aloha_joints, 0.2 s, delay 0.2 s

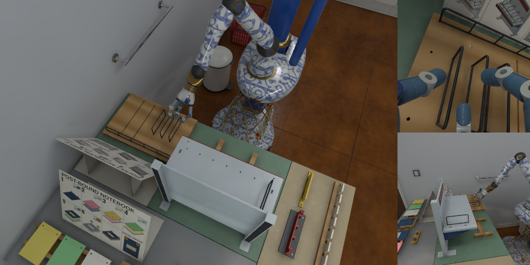R joints 57 32 21 122 -42 -21 103, 549 -271 109, 75 -13 -65, -17 -99 -1, 45, tips 0 -30 146, 26 15 147, -26 15 147. Torso joints 533. Base. Camera 1152 129 1264, -44 -20 -88, -43 90 1
[0.990, 0.567, 0.371, 2.127, -0.730, -0.364, 1.790, 0.31, 0.000, -0.030, 0.146, 0.026, 0.015, 0.147, -0.026, 0.015, 0.147, 0.533, 0.000, 0.000, 0.000]

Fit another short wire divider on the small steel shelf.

[0.901, 0.698, 0.289, 2.064, -0.635, -0.432, 1.689, 0.21, 0.000, -0.024, 0.146, 0.019, 0.011, 0.147, -0.018, 0.011, 0.147, 0.533, 0.000, 0.000, 0.000]
